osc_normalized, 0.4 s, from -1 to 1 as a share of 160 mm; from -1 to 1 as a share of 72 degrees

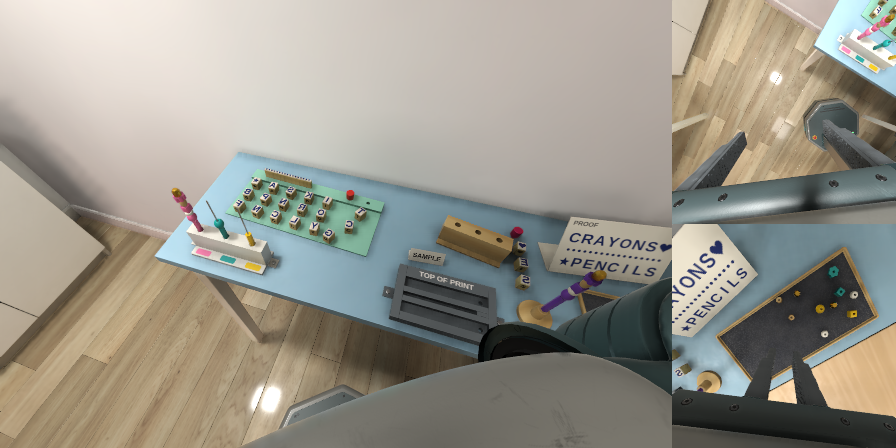R 10 -738 154, 1 1 -100, -98 -22 -1, 28. L 423 456 390, 0 0 -100, 0 -100 0, 128. Base. Camera 121 -26 643, 57 -21 -80, -35 -94 0

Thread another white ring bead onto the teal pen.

[-0.435, -0.224, -0.417, 0.001, -0.003, -0.031, 0.56, -0.002, 0.001, 0.000, 0.000, 0.000, 0.000, -1.00, 0.000, 0.000, 0.000]
